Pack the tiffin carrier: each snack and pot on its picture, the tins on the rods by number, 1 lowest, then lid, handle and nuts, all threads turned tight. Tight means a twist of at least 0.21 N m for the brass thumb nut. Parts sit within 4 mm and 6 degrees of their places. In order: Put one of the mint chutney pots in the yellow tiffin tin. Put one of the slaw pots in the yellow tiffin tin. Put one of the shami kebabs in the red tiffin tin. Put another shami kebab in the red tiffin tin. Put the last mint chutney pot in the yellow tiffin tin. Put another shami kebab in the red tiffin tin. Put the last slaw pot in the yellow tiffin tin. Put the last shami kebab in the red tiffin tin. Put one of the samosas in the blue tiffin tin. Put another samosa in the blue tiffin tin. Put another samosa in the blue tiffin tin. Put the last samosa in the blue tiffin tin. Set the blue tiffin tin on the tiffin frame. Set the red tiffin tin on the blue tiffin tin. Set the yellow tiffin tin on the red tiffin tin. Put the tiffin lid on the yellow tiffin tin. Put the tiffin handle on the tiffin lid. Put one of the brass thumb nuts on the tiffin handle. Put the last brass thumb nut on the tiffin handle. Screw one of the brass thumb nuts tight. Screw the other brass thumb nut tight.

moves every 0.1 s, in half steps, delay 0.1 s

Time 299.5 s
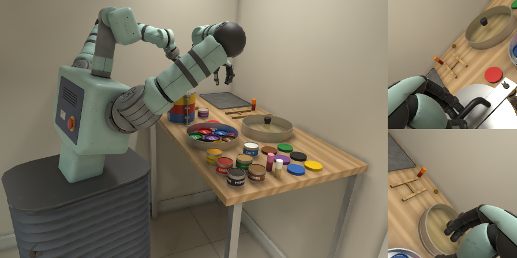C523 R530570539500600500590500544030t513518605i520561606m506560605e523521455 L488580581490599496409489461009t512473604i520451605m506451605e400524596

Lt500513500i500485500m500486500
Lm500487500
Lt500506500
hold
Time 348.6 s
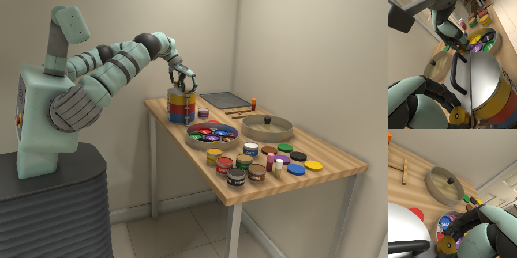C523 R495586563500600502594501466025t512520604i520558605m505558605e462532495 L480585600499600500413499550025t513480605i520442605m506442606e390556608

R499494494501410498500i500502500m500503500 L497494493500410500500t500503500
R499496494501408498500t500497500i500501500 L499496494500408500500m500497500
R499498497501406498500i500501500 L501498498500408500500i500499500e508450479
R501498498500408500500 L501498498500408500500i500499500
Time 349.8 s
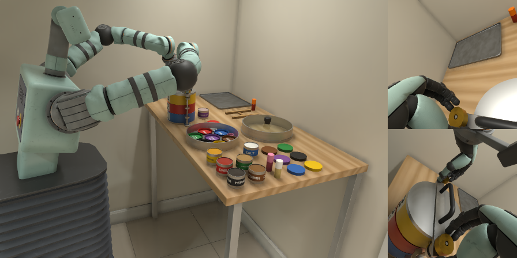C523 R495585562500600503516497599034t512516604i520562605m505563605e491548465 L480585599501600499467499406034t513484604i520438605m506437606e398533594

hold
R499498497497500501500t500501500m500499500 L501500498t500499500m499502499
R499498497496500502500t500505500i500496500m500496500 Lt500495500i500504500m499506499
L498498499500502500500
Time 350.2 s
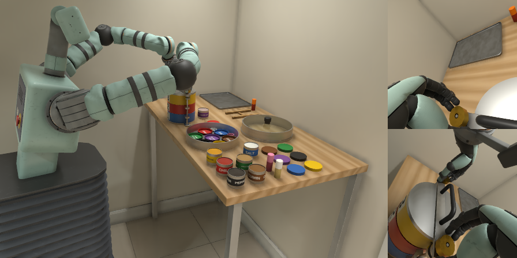C523 R495585563500600502516498599034t512516604i520562605m505563605e491548465 L480585599501600499467499406033t513483604i520438605m506437606e398533594

R496496500498502499500t500504500i500496500m500496500 Li500504500m500505500
R497496498498506499500t500504500i500496500m500496500 L497496498500504500500t499501500i500499500m501500500
R497496498500510500500t501508498i500497499m500497499 L497496498500510500500t500488497i499506499m500506498
R498496499500520500500t502521493i499491497m500491496 L498496499500522500500t502479493i499510497m500510496
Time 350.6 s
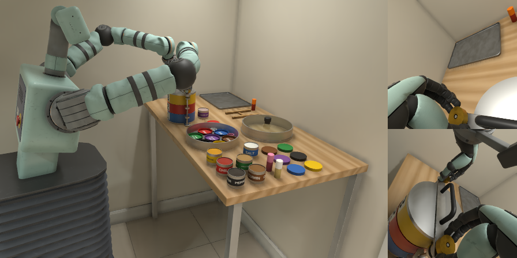C523 R495585563500600500518500598025t512521604i520558605m505558605e490547466 L480585599500600499465499406025t513480604i520442605m505442605e398533594

R498498499500534500500t504533485i498485494m499485493 L498496499501536498500t501484495i499508498m499508497
R498496499500558500500i498485495e477456514 L498496499501558498500t502482494i499507498m500509496
R498496499500578500500t505532485i498484495m500485494 L498496499500578500500t501480493i499508498m500510496
R498496499500588500500t505530487m500487495 L498496499499586497500t501479493i499509498m500511496
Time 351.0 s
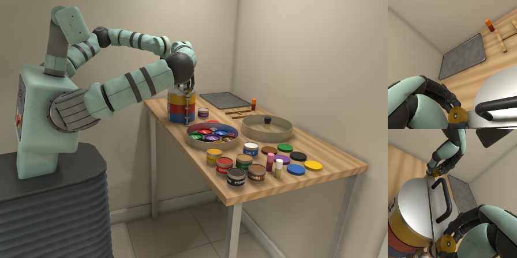C523 R495586562499600500544500590019t512524603i520556604m504555604e488541467 L480586599500600499440500420020t513477604i519444605m505443605e392537600

R498496499500590500500t504526489i497487496m500488496 L498496499499588497500t501477492i499511497m499513496
R500496500498588499500t504521492i497490497m500491497 L498496499501588498500t502476491m499513495
R501496498499588497500t504516495i498493498m500494498 L501496498501588498500
R499498497499590497500t503512497i499495499m500496499 L501496498501590498500t501480493i499509497m501510496
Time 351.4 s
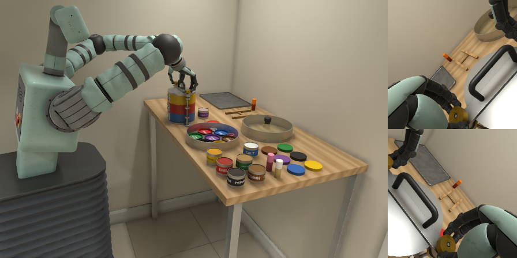C523 R495586563499600500591501542019t511523604i520555605m505555604e477530477 L480585599501600499403500475020t514476604i520444605m504444605e384546608

R499498497500590500500t503510497i499496499m500497499 L501496498500590500500t500483495i499507498m501508497
R501498498500588500500t502509498i499497499m500498499 L499496497500588500500t499486496i499506499m501507498
R499496497498582499500 L500496496501582498500t498488497i499506499m500506498
R498496496498550499500t503512497i499496499m500497499 L500496496501554498500t498489497i499505499
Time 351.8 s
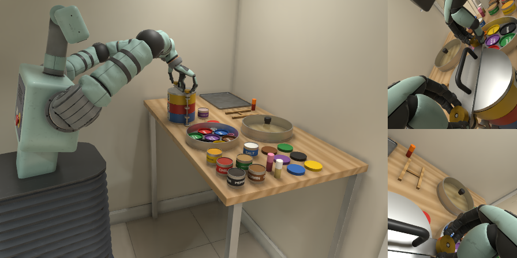C523 R495586563500600501597500476021t512522604i520556605m505556604e463530493 L480585600501600499409501541020t514477604i520444605m506444605e388555609

R498498496500516500500t503518495i499493498m500494498 Lt497491498i499504499m500505498
Rt504520494i499491498m500492498 Lt497493498i499503499m500504498
Rt504520493m500492497 L499496494499500502500
Rt504521493i498490497m500491497 Lt498494499i500502500m500503499
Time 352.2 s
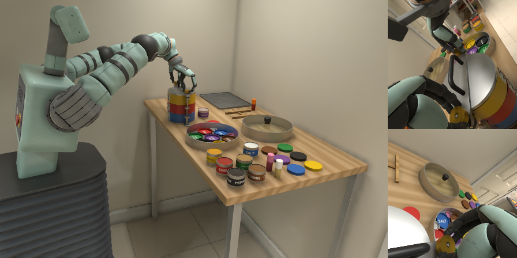C523 R495585563501600501589500455020t512523604i520556605m505556605e458534499 L480585600502600500421502561021t514478604i520444605m506443605e392558607

Rt503519494i498491497m500492497 Lt498492498i500503499m500505498
Rt503517495i499492498m500493498 Lt499489497i499505499m500506498
Rt503515496i499494498m500494498
Rt502508498i499497499m500497499 Lt499495499i500502500m500503499
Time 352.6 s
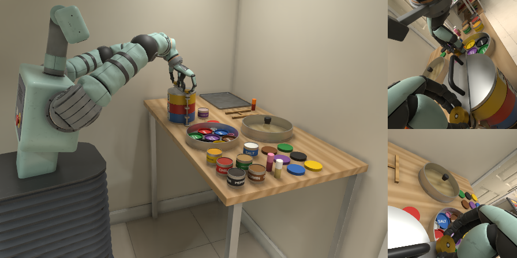C523 R495585563501600500589500455020t512523604i520555605m505555605e458534499 L480585600501600499421502561021t513478604i520444605m506443605e392558607

R499498497500498500500t500501500i499500500m500499500 L500496496500498500500t500501500i501500500m500499500
R499498497500490500500t500499500i500501500m500501500 L500496496500490500500i500499500e497494501
R498496496500480500500t500499500i500501500m500502500 L499496497500480500500t500501500i500498500m500498500e491490504
R500498496500460500500t500498500i500502500m500502500 L499498497500460500500t500502500i500497500m500497500
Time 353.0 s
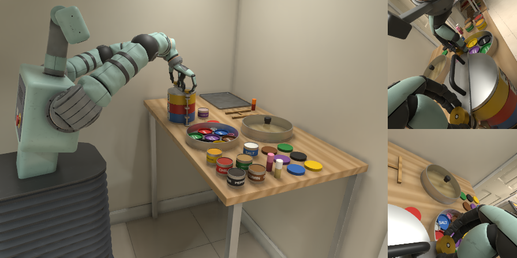C523 R495586563501600500592499460024t512521604i520557605m505557605e459534498 L480585600501600499418502557024t513480604i520443605m506442605e392557608

R500498496500434500500t500498500i500503500m500503500 L498496496502432501500t500502500i500496500m500497500
R499496494499416502500t500495500i500504500m500504500 L497496493501414503500t500504500i500495500m500496500
R499496494499410502500t501496500 L499496494499410502500
R500498496500408500500t501497500i500503500 L500496496497410501500t500502500
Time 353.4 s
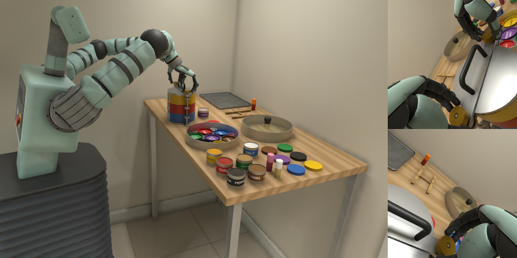C523 R495585563500600499599500511031t512517604i520560605m505560605e468529487 L480586600500600499400500506031t513483604i520438605m506438605e385551609

R499498497502408501500t501499500m501502500 L500496496498408499500
R499498497502408501500 L499496497500408500500e532452468
R499496497500408500500 L499496497499408502500
R500496496500408500500 L499496497499408502500
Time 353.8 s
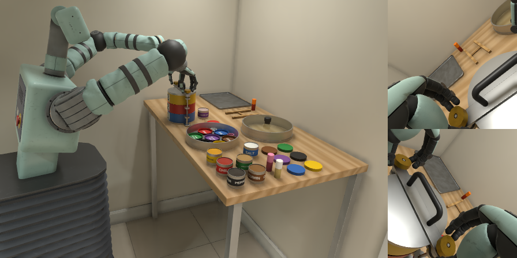C523 R495586563501600500569500573035t513515604i520563605m506563605e483535472 L480586600501600498419500441034t513484604i520437605m506437605e386541605

R500498496499408502500t500501500 L499496497501408503500
R501498498501430503500 L499496497501428503500
R501498498502468501500 L499496497502466501500
hold
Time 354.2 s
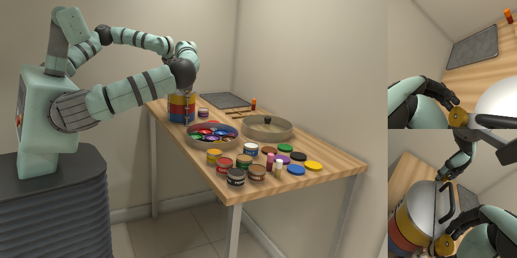C523 R495585562501600500518500598034t513516604i520563605m506563605e490547466 L481585599501600499465499406034t513484604i520437605m506437605e397533595

hold
R496496500500500500500
hold
hold
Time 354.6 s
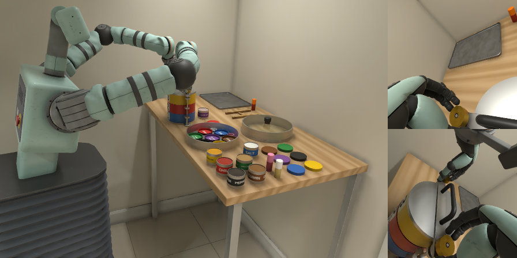C523 R495585563501600500517500598034t513516604i520563605m506563605e491548466 L480585600501600499466499406034t513484604i520437605m506437605e398533594

Rt500505500i500496500m500495500 Lt500495500i500506500m500505500
R497500498
Ri500496500m500495500 Lt500495500i500506500m500505500
Rt500504500i500496500m500496500 Lt500496499
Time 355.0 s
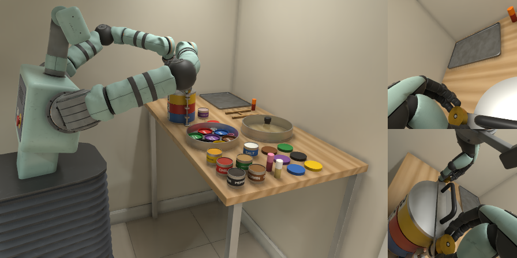C523 R495586563501600500517500598026t513520604i520559605m506559605e491548466 L480585600501600499466499406026t513480604i520442606m506441605e398533594

Rt500503499i500499500m500499499 L498496499t501486496i499507498m499507497
Rt501517495i499493498m499493497 Lt502476491i498512496m499512495
Rt503530488i498487496m499486494 Lt502475491i498513496m499512495
Rt504533485i498485495m499485494 Lt502475491i498513496m499513495
R498496499i498484495m499484494 Lt502476491
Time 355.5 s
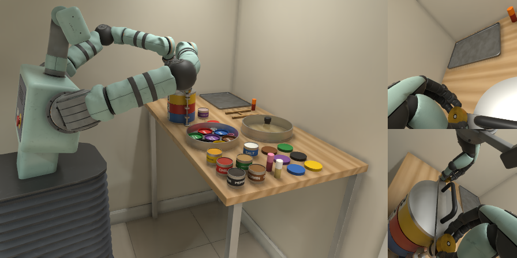C523 R495586562501600500517500598020t512524604i519557605m505556604e491548466 L481586599500600499465499406019t513476604i520445605m505443605e398533594

R498496499500502500500t504530487m499485494 Lt501483495i498508498m500510497
R497496501500504500500t503527489i499486496m500487495 L496496500500502500500t500488496i499506498m501507498
R497496501500506500500t503522492i499489497m501491497 L496496500500506500500t500491498i499504499m501505499
R496496500500514500500t502515495i499493498m501495498 L496496500500516500500t500492498
